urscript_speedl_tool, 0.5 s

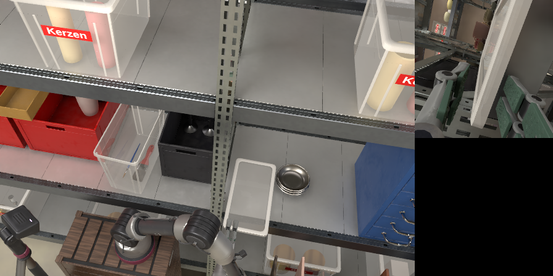R 142 1618 776, 20 0 98, 1 100 0, 47. Camera 1626, 2 78 62, 100 -2 0

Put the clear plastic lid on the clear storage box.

speedl(in_tool([0.001, 0.000, 0.004, 0.00, 0.00, 0.00]), a=5)
rq_move(239)
